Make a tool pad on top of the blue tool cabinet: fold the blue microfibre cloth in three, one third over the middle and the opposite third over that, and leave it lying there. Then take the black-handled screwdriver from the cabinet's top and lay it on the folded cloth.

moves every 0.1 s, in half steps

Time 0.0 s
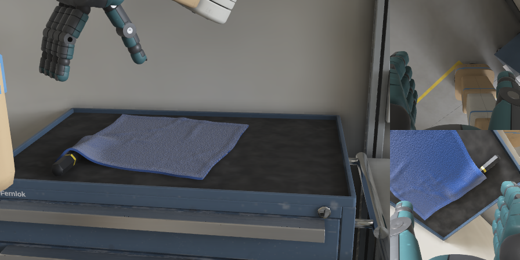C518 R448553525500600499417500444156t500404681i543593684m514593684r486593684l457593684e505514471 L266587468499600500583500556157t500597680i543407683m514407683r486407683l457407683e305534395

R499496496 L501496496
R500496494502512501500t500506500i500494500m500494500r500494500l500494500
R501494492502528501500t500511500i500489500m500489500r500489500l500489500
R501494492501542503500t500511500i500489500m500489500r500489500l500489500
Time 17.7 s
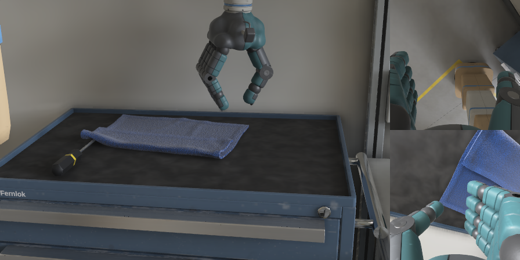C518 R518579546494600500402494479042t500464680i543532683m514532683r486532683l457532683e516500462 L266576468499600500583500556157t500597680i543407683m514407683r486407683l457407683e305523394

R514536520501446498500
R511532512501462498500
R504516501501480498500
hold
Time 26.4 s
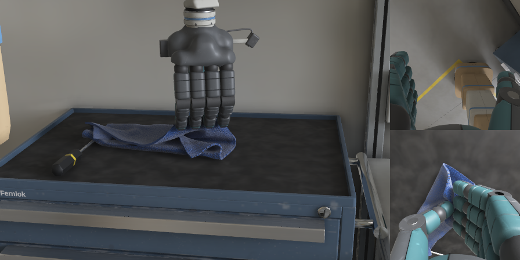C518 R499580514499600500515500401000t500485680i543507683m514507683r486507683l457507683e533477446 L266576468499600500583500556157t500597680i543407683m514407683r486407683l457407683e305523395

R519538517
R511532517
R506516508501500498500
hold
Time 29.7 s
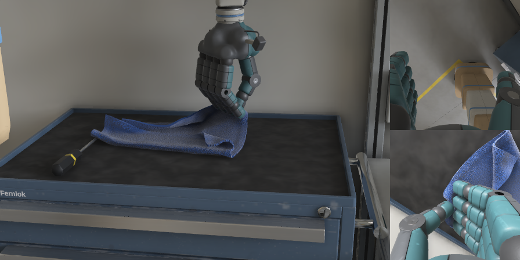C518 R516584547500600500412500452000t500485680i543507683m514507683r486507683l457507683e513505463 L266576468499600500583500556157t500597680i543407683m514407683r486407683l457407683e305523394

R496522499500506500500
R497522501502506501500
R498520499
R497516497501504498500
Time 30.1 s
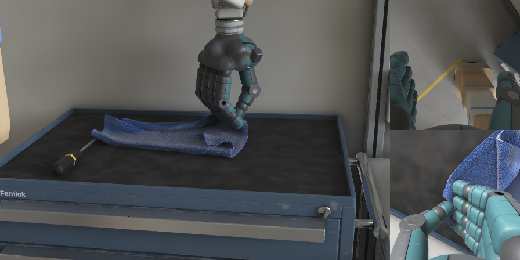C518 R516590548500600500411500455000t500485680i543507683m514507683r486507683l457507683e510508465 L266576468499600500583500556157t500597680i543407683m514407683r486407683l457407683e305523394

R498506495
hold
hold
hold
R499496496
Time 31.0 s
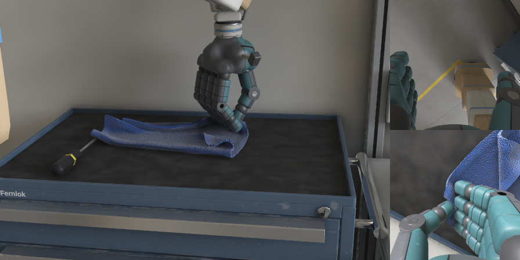C518 R516591548501600500410501456001t500485679i543512683m514512683r486512683l457512683e509509465 L266576468499600500583500556157t500597680i543407683m514407683r486407683l457407683e305523394

R500490494t500476501i500517500m500521500r500521500l500517500
R500490494t500484501i500513500m500514500l500513500
R499490496t500492500m500506500r500506500
R499490496
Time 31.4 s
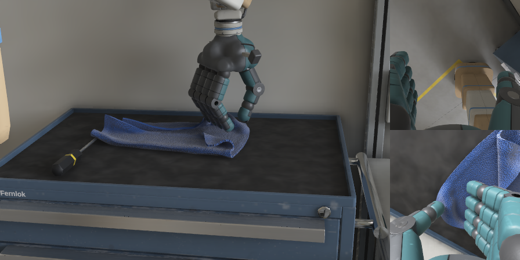C518 R516590548501600500410501456039t500466680i543531683m514531683r486531683l457531683e509508465 L266576468499600500583500556157t500597680i543407683m514407683r486407683l457407683e305523394

R496478492t500499500
R496454488
R490438473501498503500
R479438450500492506500
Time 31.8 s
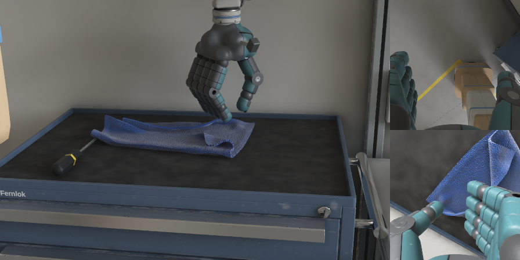C518 R514582546501600500410501456042t500465680i543532683m514532683r486532683l457532683e515504462 L266577468500600500583500556157t500597680i543407683m514407683r486407683l457407683e305523394

R465454429497486509500
R453474416494482513500
R448490410491480514500
R447494408491480514500
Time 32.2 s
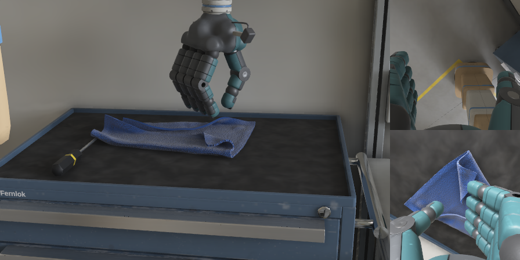C518 R506577531495600497416494446042t500465680i543532683m514532683r486532683l457532683e528491451 L266576468500600500583500556157t500597680i543407683m514407683r486407683l457407683e304523394

R449496408492480512500
R453500410492482512500
R460502421495488509500
R473506438498494506500
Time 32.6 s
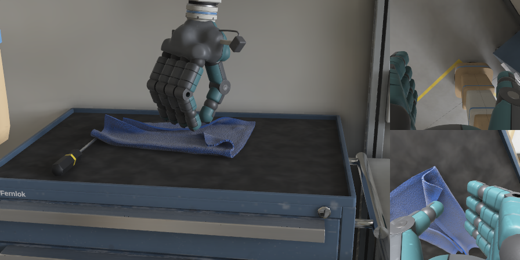C518 R494578510488599490425484436042t500465680i543532683m514532683r486532683l457532683e533477446 L266576468500600500583500556157t500597680i543407683m514407683r486407683l457407683e305523395

R485504457
R495500479
hold
hold
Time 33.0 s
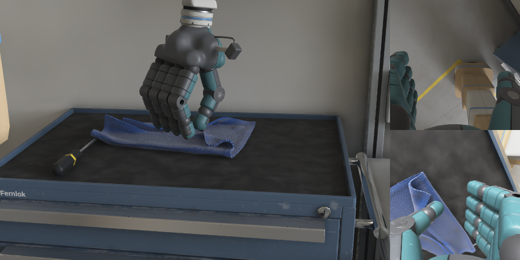C518 R492580505487599490426483435042t500465680i543532683m514532683r486532683l457532683e533474445 L266576468499600500583500556157t500597680i543407683m514407683r486407683l457407683e305523395

hold
hold
hold
R501492492
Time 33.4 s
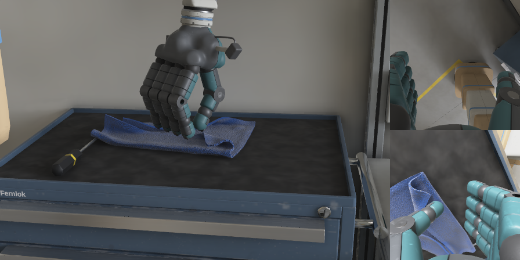C518 R492580505487599489426483435042t500465680i543532683m514532683r486532683l457532683e533474445 L266576468499600500583500556157t500597680i543407683m514407683r486407683l457407683e305523395

hold
hold
hold
R509514493498500499500
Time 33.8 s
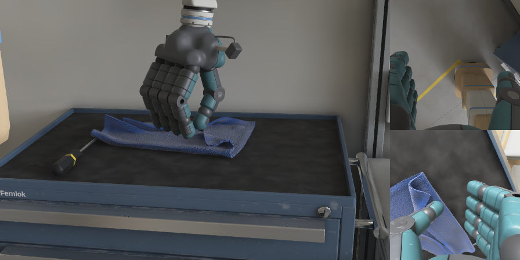C518 R492580505487599489426483435042t500465680i543532683m514532683r486532683l457532683e533473445 L266576468500600500583500556157t500597680i543407683m514407683r486407683l457407683e305523395

R516534491
R516540495
R518534504
R525518515
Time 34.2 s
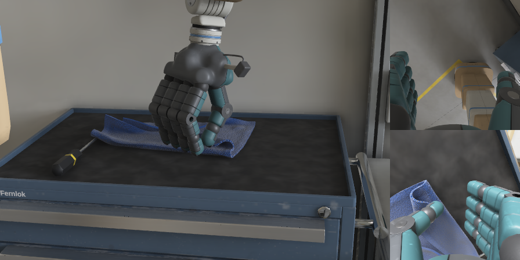C518 R496588505487598488426482435042t500465680i543532683m514532683r486532683l457532683e534488442 L266576468499600500583500556157t500597680i543407683m514407683r486407683l457407683e305523395

R534502524
R541494529
R542494531
R540496531
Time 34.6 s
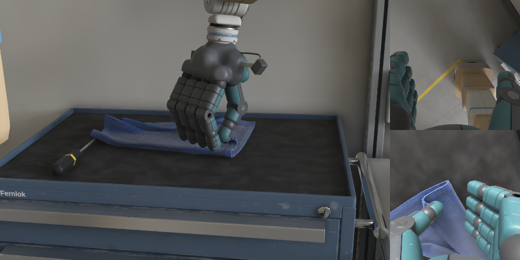C518 R505589513486598488426482435042t500465680i543532683m514532683r486532683l457532683e532492444 L266576468499600500583500556157t500597680i543407683m514407683r486407683l457407683e305523395

R539492528
R534474524
R529454521
R521444514501500498500
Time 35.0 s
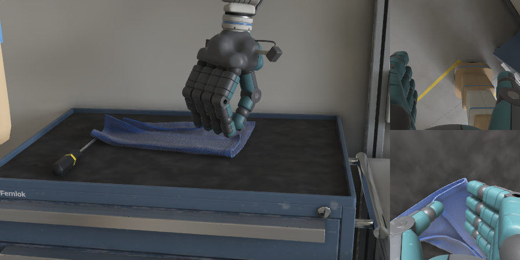C518 R512583519486598488426482435042t500465680i543532683m514532683r486532683l457532683e530492447 L266576468499600500583500556157t500597680i543407683m514407683r486407683l457407683e305523395

R513448506
R508468501
hold
hold
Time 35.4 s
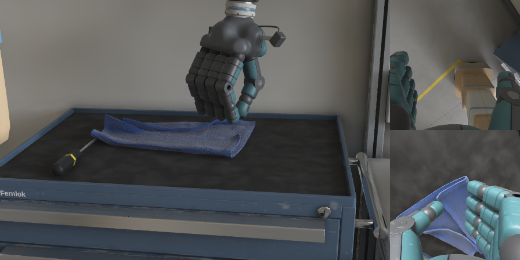C518 R513578520487598488426482435042t500465680i543532683m514532683r486532683l457532683e530486449 L266577468500600500583500556157t500597680i543407683m514407683r486407683l457407683e305523394

hold
R499494496
hold
R498494495
hold
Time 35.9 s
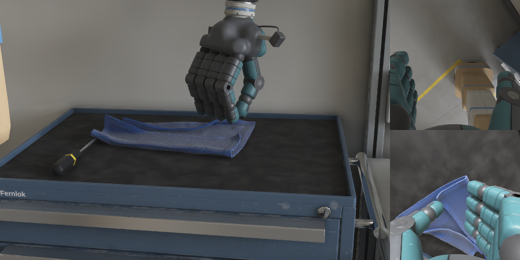C518 R513578520487598488426482435042t500465680i543532683m514532683r486532683l457532683e530486449 L266576468499600500583500556157t500597680i543407683m514407683r486407683l457407683e305523395

hold
hold
R501494503503516499500
R502494511503534499500
R506494519503550497500
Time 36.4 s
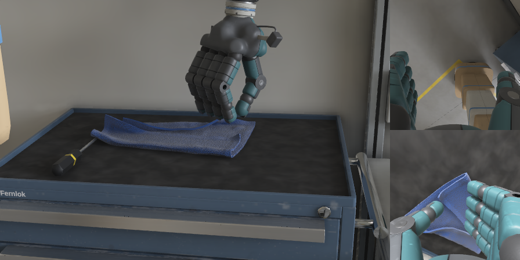C518 R514578522486599490418483445042t500465680i543532683m514532683r486532683l457532683e530486449 L266576468499600500583500556157t500597680i543407683m514407683r486407683l457407683e305523395

R506494525504560495500
R505494527504568495500
R505494529502572494500
R507494530502572494500
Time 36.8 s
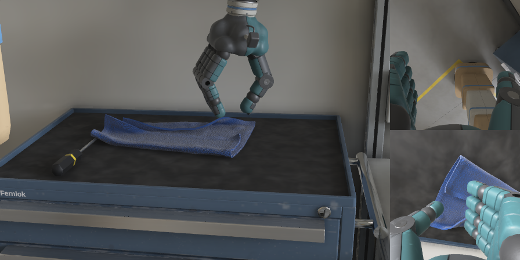C518 R515578530488599498401488492042t500465680i543532683m514532683r486532683l457532683e529488450 L266576468499600500583500556157t500597680i543407683m514407683r486407683l457407683e305523395

R505494529502572494500
R505494529500574494500
R504494531500574494500
R504496531498574493500
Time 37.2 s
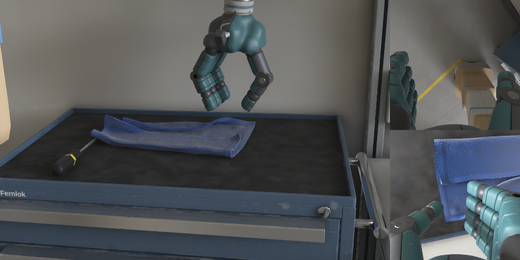C518 R516578537492600503409492540042t500465680i543532683m514532683r486532683l457532683e526493453 L266576468499600500583500556157t500597680i543407683m514407683r486407683l457407683e305523394

R507496530498572495500
R505496529498572495500
R505498529497574497500
R505500529497574497500
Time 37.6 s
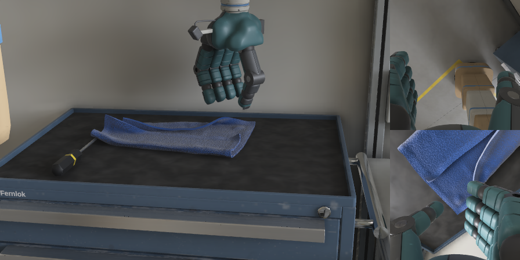C518 R518578546498600502450497587042t500465680i543532683m514532683r486532683l457532683e518500461 L266576468499600500583500556157t500597680i543407683m514407683r486407683l457407683e305523394

R505504527499572497500
R507510523501568498500
R507514517501562498500
R506512513501548498500
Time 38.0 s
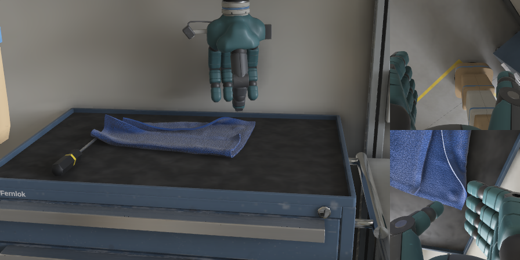C518 R519581552500600500500500600042t500465680i543532683m514532683r486532683l457532683e507503469 L266576468499600500583500556157t500597680i543407683m514407683r486407683l457407683e305523394

R504508506503534499500
R501502498503518499500
R500496494
hold
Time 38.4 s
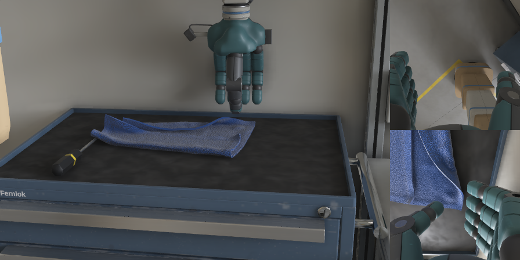C518 R520583554500600500517500599042t500465680i543532683m514532683r486532683l457532683e504503472 L266576468499600500583500556157t500597680i543407683m514407683r486407683l457407683e305523394

hold
hold
hold
R498512493
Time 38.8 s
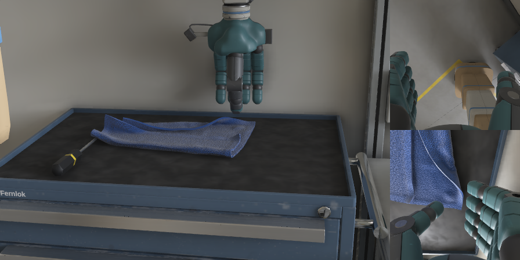C518 R520583554500600501516499599042t500465680i543532683m514532683r486532683l457532683e504503472 L266576468499600500583500556157t500597680i543407683m514407683r486407683l457407683e305523394

R498530493
R497536490
R494528492
R499514491
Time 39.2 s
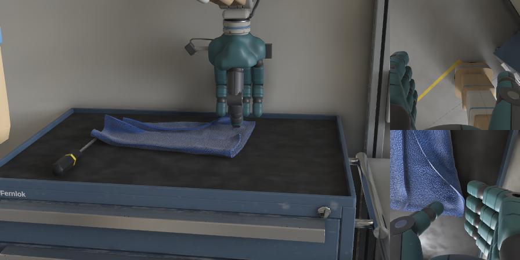C518 R520591554500600501516500599042t500465680i543532683m514532683r486532683l457532683e499506474 L266576468499600500583500556157t500597680i543407683m514407683r486407683l457407683e305523394

hold
hold
hold
R497492490502500501500
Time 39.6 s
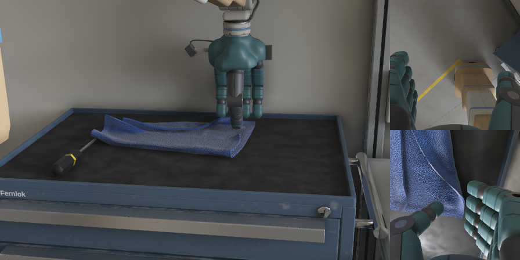C518 R520591554500600501516499599042t500465680i543532683m514532683r486532683l457532683e499506475 L266576468499600500583500556157t500597680i543407683m514407683r486407683l457407683e305523394

hold
R497496490
R497502490
R497504490503500499500
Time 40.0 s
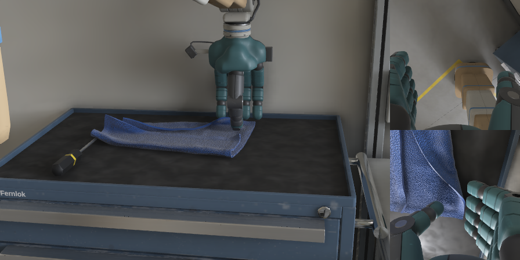C518 R520592554500600501516499599042t500465680i543532683m514532683r486532683l457532683e499506474 L266576468499600500583500556157t500597680i543407683m514407683r486407683l457407683e305523394

R496504492
R499504491
R497504490
R497494490
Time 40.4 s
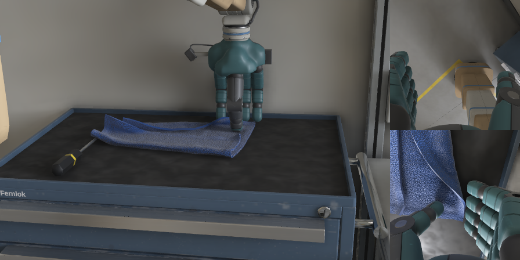C518 R520593554500600502516498599041t500465680i543532683m514532683r486532683l457532683e498507475 L266576468499600500583500556157t500597680i543407683m514407683r486407683l457407683e305523394

hold
hold
hold
hold
hold
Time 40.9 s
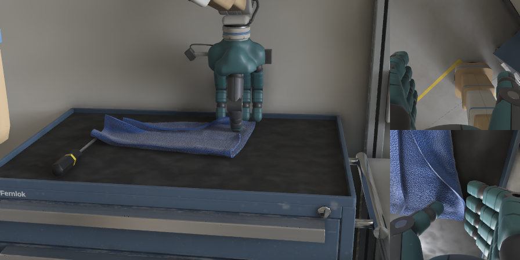C518 R520593554500600502516498599041t500465680i543532683m514532683r486532683l457532683e499507474 L266576468499600500583500556157t500597680i543407683m514407683r486407683l457407683e305523394

R497494490t500503500i500497500m500497500r500497500l500497500
R496494486t500504500i500496500m500496500r500496500l500496500
Rt500504500i500496500m500496500r500496500l500496500
R498494487t500504500i500496500m500496500r500496500l500496500
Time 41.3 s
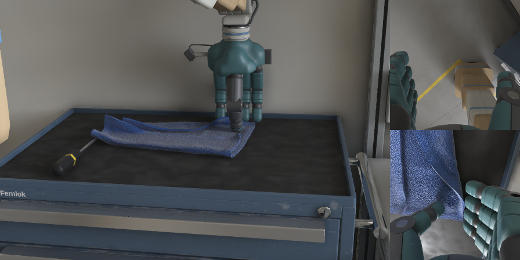C518 R520593553500600502516498599035t500468680i543529683m514529683r486529683l457529683e501508472 L266576468500600500583500556157t500597680i543407683m514407683r486407683l457407683e305523394

R498494487t500504500i500496500m500496500r500496500l500496500
R498494487t500504500i500496500m500496500r500496500l500496500
R496494486t500504500i500496500m500496500r500496500l500496500
R496496486t500504500i500496500m500496500r500496500l500496500
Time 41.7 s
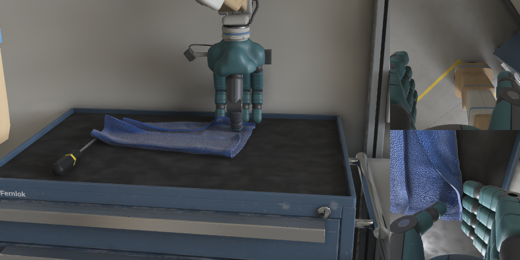C518 R520593552500600502516498599027t500472680i543524683m514524683r486524683l457524683e503509470 L266577468500600500583500556157t500597680i543407683m514407683r486407683l457407683e305523394

R498494489i500496500m500496500r500496500l500496500
R498494489t500504500i500496500m500496500r500496500l500496500
R498494487i500496500m500496500r500496500l500496500
R498494487t500503500i500496500m500496500r500496500l500496500
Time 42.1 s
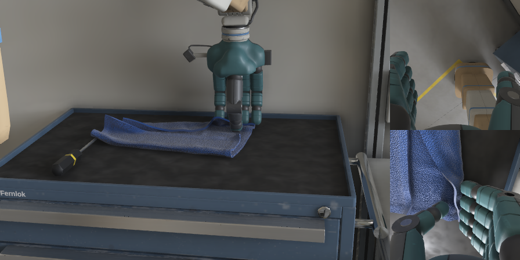C518 R519593551500600502516498599020t500475680i543520683m514520683r486520683l457520683e505509468 L266576468500600500583500556157t500597680i543407683m514407683r486407683l457407683e305523394

R498494489t500503500i500496500m500496500r500496500l500496500
R498496489i500496500m500496500r500496500l500496500
R498494489t500503500i500496500m500496500r500496500l500496500
R498494489t500503501i500496501m500496501r500496501l500496501
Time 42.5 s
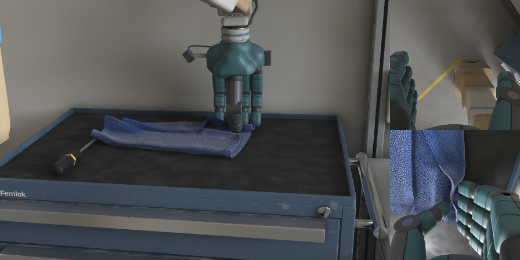C518 R519593549500600502516498599011t500478679i543515683m514515683r486515683l457515683e507509466 L266576468499600500583500556157t500597680i543407683m514407683r486407683l457407683e305523394

Rt500503501i500496500m500496500r500496500l500496500
R500494494502500501500t500503501i500495500m500495500r500495500l500495500
Rt500504501i500495500m500495500r500495500l500495500
Rt500505500i500495500m500495500r500495500l500495500
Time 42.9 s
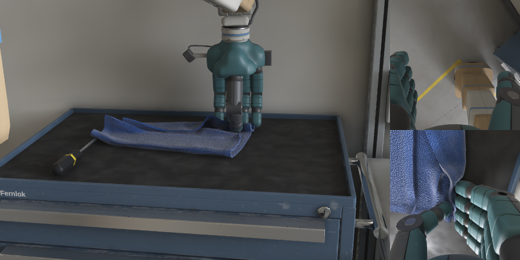C518 R519593549500600502516498599004t500481680i543510683m514510683r486510683l457510683e508509465 L266576468499600500583500556157t500597680i543407683m514407683r486407683l457407683e305523394

Rt500505500i500495500m500495500r500495500l500495500
Rt500506500i500495500m500495500r500495500l500495500
Rt500502499i500499499m500499499r500499499l500499499
R498494493t500513494i500494497m500494497r500494497l500494497
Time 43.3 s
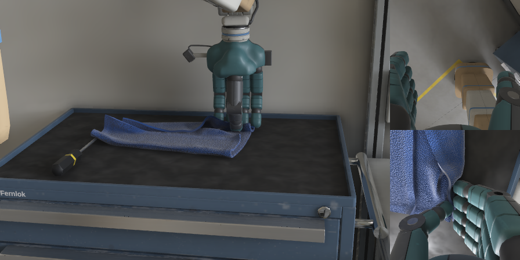C518 R519593549500600502516498599000t500483682i543508684m514508684r486508684l457508684e508509465 L266576468499600500583500556157t500597680i543407683m514407683r486407683l457407683e305523394

R495482490500502500500t500524488i500489495m500489495r500489495l500489495
R494468485500506500500t500531484i500486494m500486494r500486494l500486494
R494458481500508500500t500530484
R491454478500506500500
